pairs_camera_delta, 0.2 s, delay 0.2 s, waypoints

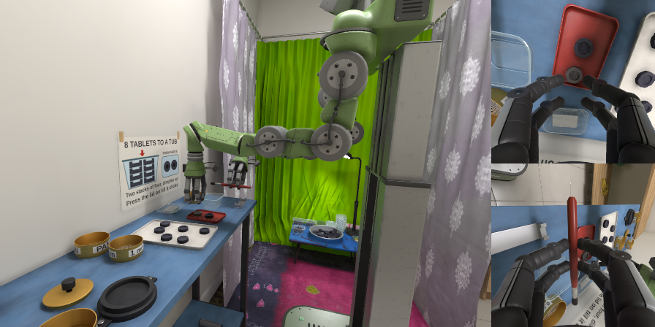R -48 92 995, -21 79 -57, -17 -60 -78, 6, tips 18 -11 146, 18 12 146, -18 12 146, -18 -11 146. L -191 136 889, -2 99 15, -9 14 -99, 24, tips 18 20 146, 18 -20 146, -18 -20 147, -18 20 147. Base. Camera 338, 3 -99 -15

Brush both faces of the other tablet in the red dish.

R: position x=+1 y=-1 z=+0 grip=-6 thumb thumb_x=+0 thumb_y=+15 thumb_z=-8 index index_x=+0 index_y=-24 index_z=-13 middle middle_x=+0 middle_y=-23 middle_z=-12 ring ring_x=+0 ring_y=+21 ring_z=-10 | L: position x=+1 y=+0 z=+0 rotation rx=-0.2 ry=-0.2 rz=+0.7 grip=+1 thumb thumb_x=+0 thumb_y=+0 thumb_z=+0 index index_x=+0 index_y=+0 index_z=+0 middle middle_x=+0 middle_y=+0 middle_z=+0 ring ring_x=+0 ring_y=-1 ring_z=-1 | base forward=+0 left=+1 turn_left=+0.0
